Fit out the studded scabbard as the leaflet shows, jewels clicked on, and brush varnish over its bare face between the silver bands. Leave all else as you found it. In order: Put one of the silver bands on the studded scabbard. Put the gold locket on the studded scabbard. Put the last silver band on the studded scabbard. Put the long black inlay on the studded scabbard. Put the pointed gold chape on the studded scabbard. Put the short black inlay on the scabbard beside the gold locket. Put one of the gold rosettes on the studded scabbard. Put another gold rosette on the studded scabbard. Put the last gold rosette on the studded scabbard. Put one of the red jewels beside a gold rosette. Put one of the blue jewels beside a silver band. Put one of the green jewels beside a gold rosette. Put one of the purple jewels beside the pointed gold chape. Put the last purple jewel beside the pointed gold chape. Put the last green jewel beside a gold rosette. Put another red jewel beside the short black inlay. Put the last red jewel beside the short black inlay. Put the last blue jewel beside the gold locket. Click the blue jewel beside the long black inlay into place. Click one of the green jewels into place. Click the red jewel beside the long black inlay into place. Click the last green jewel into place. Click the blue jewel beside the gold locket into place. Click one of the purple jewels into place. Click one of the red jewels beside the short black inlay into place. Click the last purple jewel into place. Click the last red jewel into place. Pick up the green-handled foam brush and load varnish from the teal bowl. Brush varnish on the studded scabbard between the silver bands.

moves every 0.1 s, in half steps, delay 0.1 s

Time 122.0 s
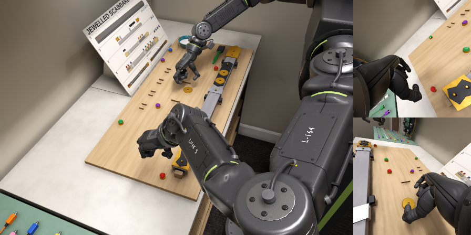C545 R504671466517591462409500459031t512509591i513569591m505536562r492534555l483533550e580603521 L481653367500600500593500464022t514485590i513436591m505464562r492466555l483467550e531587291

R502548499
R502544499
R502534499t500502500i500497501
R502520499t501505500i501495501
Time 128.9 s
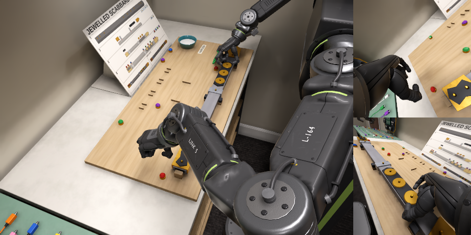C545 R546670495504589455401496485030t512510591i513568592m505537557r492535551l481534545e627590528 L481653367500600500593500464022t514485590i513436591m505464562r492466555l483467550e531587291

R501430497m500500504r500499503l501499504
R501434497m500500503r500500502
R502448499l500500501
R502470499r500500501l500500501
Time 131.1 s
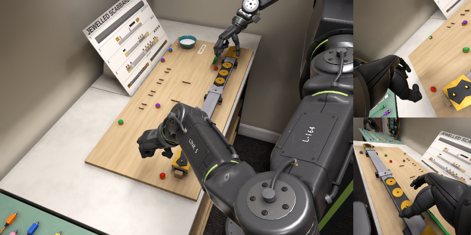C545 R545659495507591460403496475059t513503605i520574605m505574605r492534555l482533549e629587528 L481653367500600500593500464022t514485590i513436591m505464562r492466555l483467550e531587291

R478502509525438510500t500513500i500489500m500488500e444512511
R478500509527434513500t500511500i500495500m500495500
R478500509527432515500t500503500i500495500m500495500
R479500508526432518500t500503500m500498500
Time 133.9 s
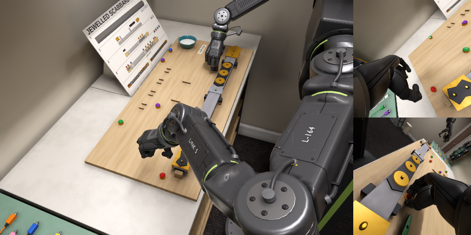C545 R535678501500600500465500406014t513525605i520552606m505551605r492534555l482533550e605598528 L481653367500600500593500464022t514485590i513436591m505464562r492466555l483467550e531587291

Rt501508497i499496498m500498498r500500499l501500499
Rt501514495i499494497m500495497r500500497l501500498
Rt501515496i499493498
Rm500494498l501500498
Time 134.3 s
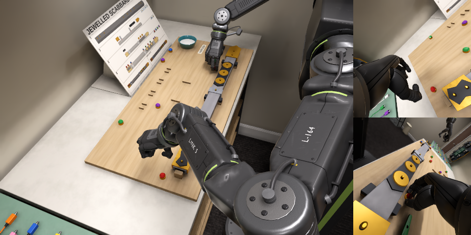C545 R535678501500600500465500406011t513527604i520551605m505551605r492534553l482533549e605598528 L481653367500600500593500464022t514485590i513436591m505464562r492466555l483467550e531587291

Rr500500498l500500498
R502492499r500500498
R502478499i498492497r500500498l500500498
R501452497500504500500
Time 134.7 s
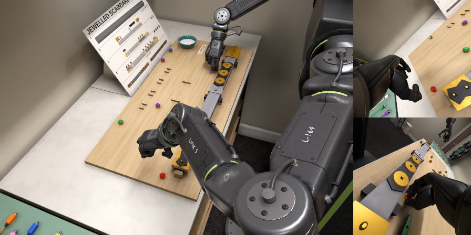C545 R535677501500600500465500406011t513527604i520551605m505551605r492533551l482533546e605598528 L481653367500600500593500464022t514485590i513436591m505464562r492466555l483467550e531587291

R504422494500510500500r500500498l500501498
R506416483500528500500
R512432470502552499500
R516458457502572499500t502513495r500501499l500501498
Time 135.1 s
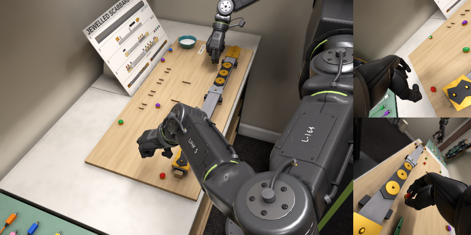C545 R536665499500600501453501412011t512527604i520551605m505551605r492533549l482534545e612592529 L481653367500600500593500464022t514485590i513436591m505464562r492466555l483467550e531587291

R517480450501582502500
R518492446501586502500
R517496444499586503500r499501499
R516496447499582503500
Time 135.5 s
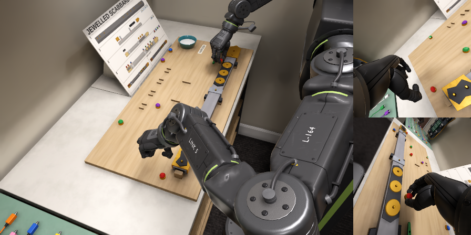C545 R538663492501600503421503439011t513527604i520551605m505550605r492534548l482535543e619590529 L481653367500600500593500464022t514485590i513436591m505464562r492466555l483467550e531587291

R514496454499574503500
R510496464499560503500
R507498474499544503500r500501499
R502498484499528503500
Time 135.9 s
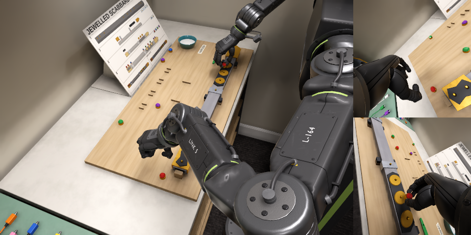C545 R540662484501600502403502477011t513527604i520551605m505550605r491535547l482535543e620592529 L481653367500600500593500464022t514485590i513436591m505464562r492466555l483467550e531587291

hold
hold
R502498499
hold
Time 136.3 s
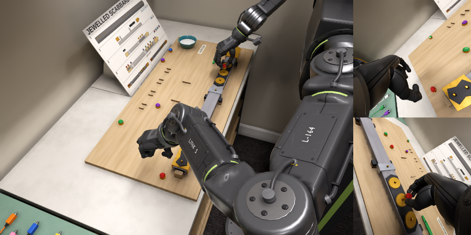C545 R540662483501600501401501483011t513527604i520551605m505550605r491536547l482535543e620593529 L481653367500600500593500464022t514485590i513436591m505464562r492466555l483467550e531587291

hold
R503504501
R503508501498500501500
R504516500496500501500
R504518500
R504520500496502500500
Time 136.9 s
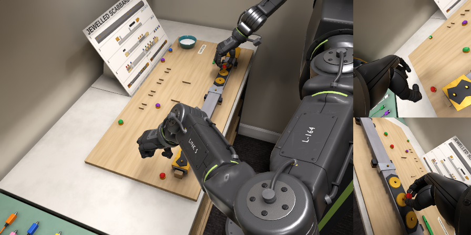C545 R541664483500600500401500483011t513527604i520551605m505550605r491536547l482535543e620593529 L481653367500600500593500464022t514485590i513436591m505464562r492466555l483467550e531587291

R504516499
R502514499
R502510499
hold
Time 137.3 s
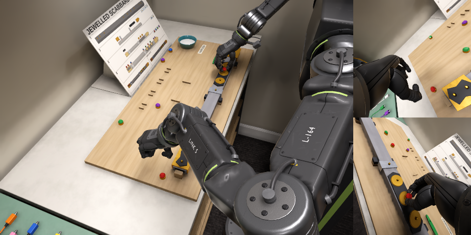C545 R541666483501600499401500484011t513527604i520551605m505550605r491536547l482535543e620594529 L481653367500600500593500464022t514485590i513436591m505464562r492466555l483467550e531587291

hold
hold
R502502499t501507499i500496499m500497499
Rt500499500i500499500m500499500
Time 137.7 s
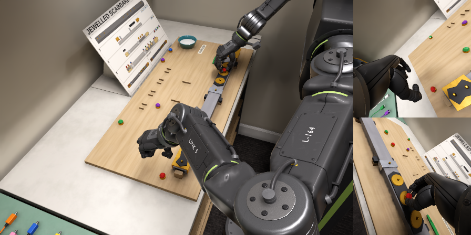C545 R541667483501600499401500484011t513527604i520551605m505550605r491536547l482535543e620594529 L481653367500600500593500464022t514485590i513436591m505464562r492466555l483467550e531587291

Ri500501500m500501500
Rt500499500i499502500m500502500
Rt500499500i500503500m500503500
Rt500498500i500503500m500503500
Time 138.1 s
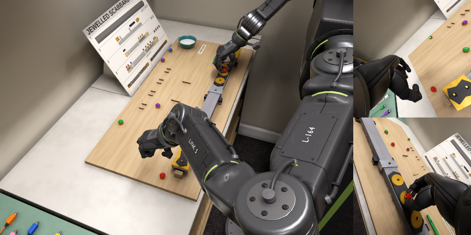C545 R541667483501600499401500484015t513525604i520553605m505552605r491536547l482535543e620594529 L481653367500600500593500464022t514485590i513436591m505464562r492466555l483467550e531587291

R500488500t500494500i500506500m500507500r500500502l500499503
R497474503t500495500r500499503
R478464521501506502500t500497500m500505500r500498506l500499505
R458462542501512502500e486484503
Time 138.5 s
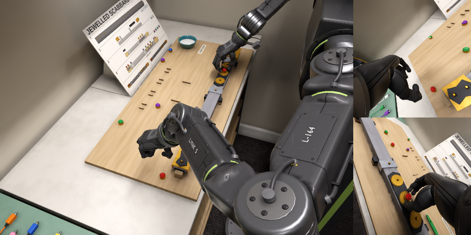C545 R541666483501600499401500484025t512520604i520558605m505558605r491535549l482534545e620594529 L481653367500600500593500464022t514485590i513436591m505464562r492466555l483467550e531587291

R435472566501518502500r500500503
R420484580502522499500r500500502l501500501
R410494590502524499500r500500502l501500501
R407496592503524501500
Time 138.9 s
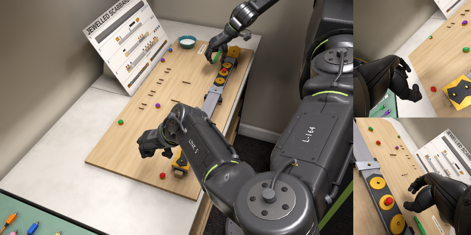C545 R532661492500600499400500492028t512519604i520559605m505560605r491534553l482534548e617592529 L481653367500600500593500464022t514485590i513436591m505464562r492466555l483467550e531587291

R407496592501524502500l500500501
R407496592501526502500r500500501
R409498593503526501500l500499501e427506494
R409498593503526501500
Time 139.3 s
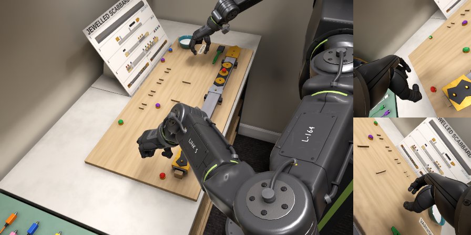C545 R514661509501600499400501508028t512519604i520559605m505560605r491534555l482533550e604594529 L481653367500600500593500464022t514485590i513436591m505464562r492466555l483467550e531587291

R407496592503526503500
R407496592503526503500
R409498591503526503500
R412500588503524501500
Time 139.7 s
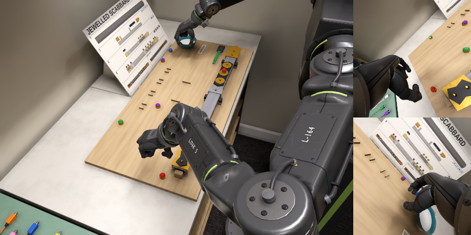C545 R500661523500600499402500521028t512519604i520559605m505560605r491534556l482533550e595595527 L481653367500600500593500464022t514485590i513436591m505464562r492466555l483467550e531587291

R426514576503520501500
R443528558503516501500
R466536534
R485534517503506501500
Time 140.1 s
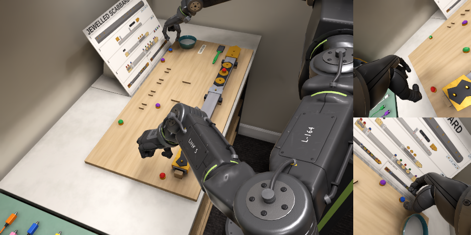C545 R487663536500600499405501532028t512519604i520559605m505560605r491534556l482533550e581598522 L481653367500600500593500464022t514485590i513436591m505464562r492466555l483467550e531587291

R498524505
R503512501503502501500
hold
hold
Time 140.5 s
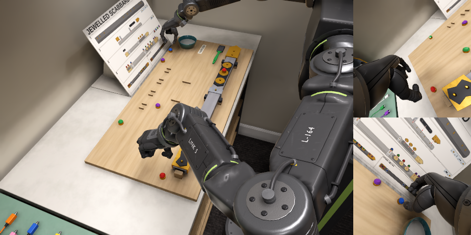C545 R485667538500600500406500535028t512519604i520559605m505560605r491534556l482533550e578600520 L481653367500600500593500464022t514485590i513436591m505464562r492466555l483467550e531587291

hold
R502512499
R502524499
R502540499
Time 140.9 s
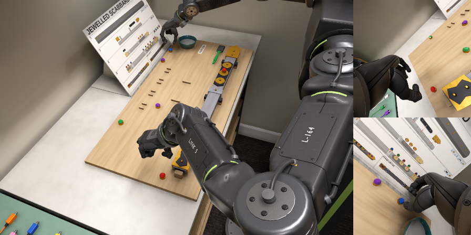C545 R485668538500600500406500535028t512519604i520559605m505560605r491534556l482533550e577601520 L481653367500600500593500464022t514485590i513436591m505464562r492466555l483467550e531587291

R504548499e486518486
R504544499
R502532499t500502500i500497500m500498500
R502518499t500504500i500495500m500496500
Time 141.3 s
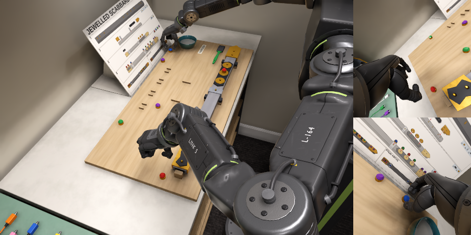C545 R485676538500600500406500535028t512519604i520559605m505560605r491534556l482533550e575604518 L481653367500600500593500464022t514485590i513436591m505464562r492466555l483467550e531587291

R502510499t500504500i500495500m500496500
Rt500504500i500495500m500496500
Rt500504500i500495500m500496500
Ri500495500m500496500
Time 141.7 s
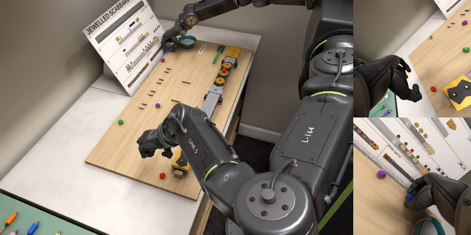C545 R485678538500600500406500535019t513523604i520554605m505555605r491534556l482533550e575605517 L481653367500600500593500464022t514485590i513436591m505464562r492466555l483467550e531587291

Rt500503500i500494500m500495500
Rt500499500i500499500m500495500
Rt501505499i500497499m500499499r500500499
Rt501512497i499495498m500497498r500500498l501500498
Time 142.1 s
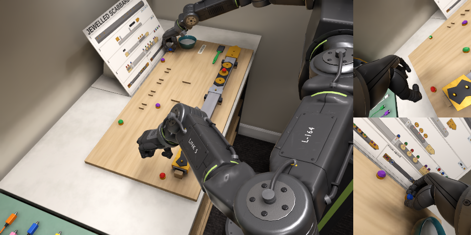C545 R485678538500600500406500535014t512524605i520549606m505551606r491534556l482533550e575605517 L481653367500600500593500464022t514485590i513436591m505464562r492466555l483467550e531587291

Rt502517494i499493497m499496497r500500497
Rt501515495m499494497l501500498
Rt501515495i498492497m500493497r500500498l501500498
Rt500511497i498494498r500500498l501500498
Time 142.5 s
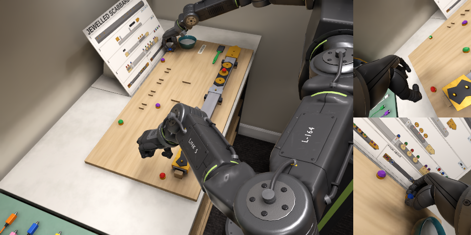C545 R485678538500600500406500535010t513528604i520549605m505552605r492534553l482533548e575605517 L481653367500600500593500464022t514485590i513436591m505464562r492466555l483467550e531587291

R502496499t500508498i499495499m500494498r500500498l500500498
R502484499r500500498l500500498
R504464499t501510497r500500498l500500498
R508434493r500500498
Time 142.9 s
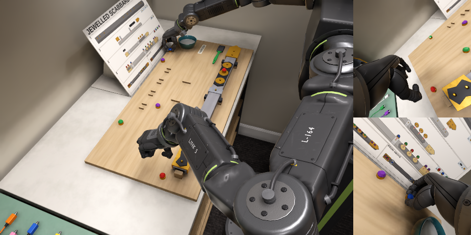C545 R485677538500600500406500535011t513527604i520548605m505552605r492534551l482533546e575605517 L481653367500600500593500464022t514485590i513436591m505464562r492466555l483467550e531587291

R514412480
R530414450
R547436417t501512497i499494498m500493498r500501499l500501499
R562464393t501514495m500493497
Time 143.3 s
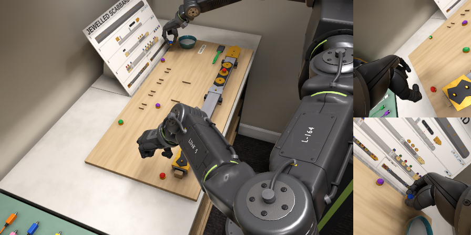C545 R487664533499600501406499535011t513527604i520548606m505552605r492533549l482533544e583598523 L481653367500600500593500464022t514485590i513436591m505464562r492466555l483467550e531587291

R569484379i498493497r500501499e553486520
R572494376m500492496l500501499
R573498373r500501499
R573500373i499494498
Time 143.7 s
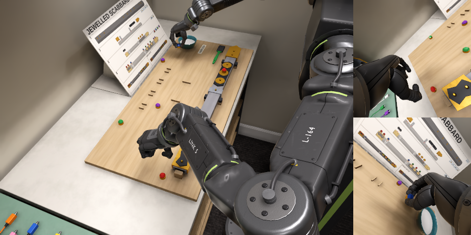C545 R497661517499600501406499535010t513527604i520547605m505552605r492534548l482534543e590596526 L481653367500600500593500464022t514485590i513436591m505464562r492466555l483467550e531587291

R573500371
R573500373500500500500
R573500373
R571500374e484522491
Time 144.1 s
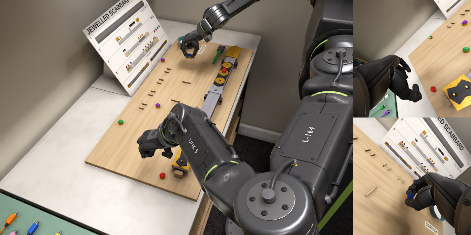C545 R508661496499600501406499535010t513527604i520547605m506552605r492535547l482534543e594598526 L481653367500600500593500464022t514485590i513436591m505464562r492466555l483467550e531587291

R570500375e471526486
R567500384e466528483
R561500391e448512482
R555500397e405454477
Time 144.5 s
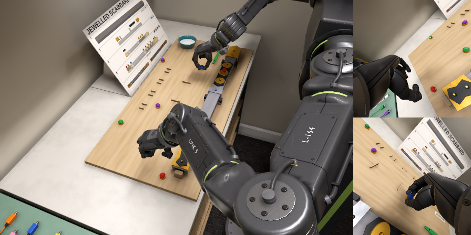C545 R520661476498600502406498535010t513527604i520547605m506552605r492535547l482534543e590602524 L481653367500600500593500464022t514485590i513436591m505464562r492466555l483467550e531587291

R552500403498498501500e360388460
R547504422500500500500e344358440
R537510451e377388438
R525514475503502497500e424438452
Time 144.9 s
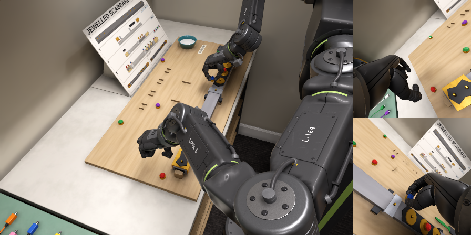C545 R529661458497600500406497534010t513527604i520547605m506552605r492535547l482534543e567586516 L481653367500600500593500464022t514485590i513436591m505464562r492466555l483467550e531587291

hold
R507506497
hold
hold
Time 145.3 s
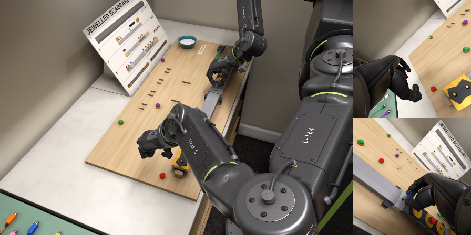C545 R531663456498600502406498535010t513527604i520547605m506552605r492535547l482534543e562583513 L481653367500600500593500464022t514485590i513436591m505464562r492466555l483467550e531587291

hold
R502504499501500502500e495498498
R501508497500500504500e489502489
R501516497500498506500e483500485
